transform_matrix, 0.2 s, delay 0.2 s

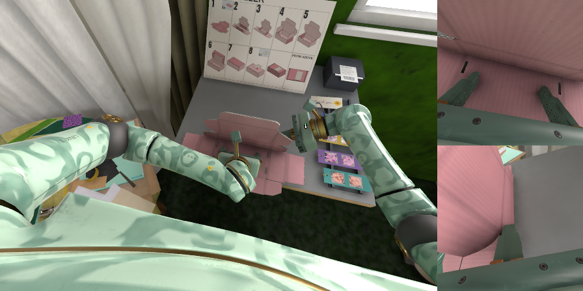R 468 -77 852, -14 82 -56, 99 13 -6, 0. L 415 14 818, 71 1 -70, 1 -100 0, 100. Base. Camera 123 16 1374, 48 11 -87, 23 -97 0
right matrix: -0.020 0.990 -0.143 0.468 0.562 0.129 0.817 -0.077 0.827 -0.064 -0.558 0.852; gripper: 0.000
left matrix: 0.704 0.008 0.710 0.415 0.005 -1.000 0.006 0.014 0.710 -0.001 -0.704 0.818; gripper: 0.100
base: 0.000 0.000 0.000

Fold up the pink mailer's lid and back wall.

right matrix: -0.019 1.000 -0.024 0.488 0.693 0.030 0.720 -0.132 0.721 -0.003 -0.693 0.871
left matrix: 0.726 0.014 0.688 0.416 0.004 -1.000 0.016 0.015 0.688 -0.009 -0.726 0.815
